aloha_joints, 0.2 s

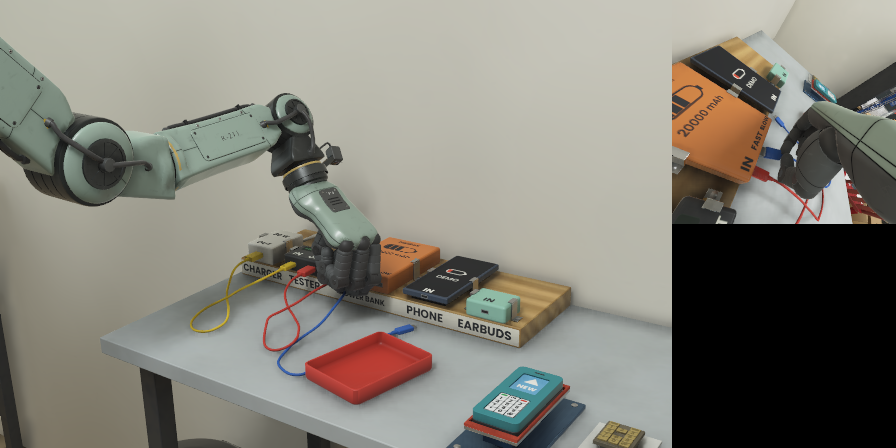R joints -19 36 56 -34 -98 91, 688 88 39, -7 3 -100, 23 -97 -4, 0, tips 17 48 129, 25 63 132, 8 53 81, -13 50 73. Torso joints 688. Base. Camera 80 -916 543, 48 81 -32, 85 -52 -3
[-0.329, 0.631, 0.981, -0.601, -1.715, 1.590, 0.00, 0.017, 0.048, 0.129, 0.025, 0.063, 0.132, 0.008, 0.053, 0.081, -0.013, 0.050, 0.073, 0.688, 0.000, 0.000, 0.000]

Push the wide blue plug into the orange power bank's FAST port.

[-0.328, 0.613, 1.014, -0.602, -1.723, 1.581, 0.00, 0.024, 0.060, 0.123, 0.028, 0.051, 0.124, 0.008, 0.052, 0.081, -0.013, 0.050, 0.073, 0.688, 0.000, 0.000, 0.001]
